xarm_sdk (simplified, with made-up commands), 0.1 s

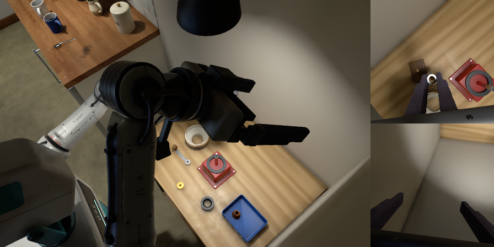R 554 -142 699, 77 -18 -62, 8 98 -18, 128. L 666 129 171, 22 -11 -97, -49 -87 -1, 19. Base. Camera 325 -302 1092, 20 48 -85, 84 -53 -10
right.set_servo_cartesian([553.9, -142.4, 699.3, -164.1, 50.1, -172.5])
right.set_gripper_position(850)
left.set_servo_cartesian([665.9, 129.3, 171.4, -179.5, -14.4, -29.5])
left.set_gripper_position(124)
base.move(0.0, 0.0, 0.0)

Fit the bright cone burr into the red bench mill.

right.set_servo_cartesian([553.6, -142.4, 699.4, -164.1, 50.1, -172.5])
left.set_servo_cartesian([642.1, 107.1, 193.1, -180.2, -14.1, -37.8])
left.set_gripper_position(0)
base.move(0.1, 0.0, 0.0)
